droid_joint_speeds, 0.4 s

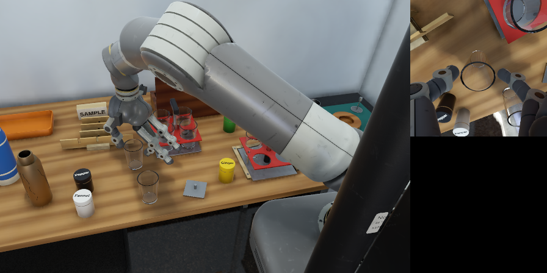R joints -71 54 -47 88 26 68 113, 532 398 81, 0 0 -100, -51 -86 0, 66, tips 0 -46 176, 30 124 157, 0 43 178, -30 125 157. Torso joints 749. Base. Camera -257 376 761, 75 -18 -64, -20 -98 4

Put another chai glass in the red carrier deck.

[0.00, 0.00, 0.00, 0.00, 0.00, 0.00, 0.00, 0.66, 0.000, 0.015, -0.001, 0.000, 0.000, -0.002, 0.000, -0.018, 0.000, 0.000, 0.002, -0.001, 0.000, 0.000, 0.000, 0.000]
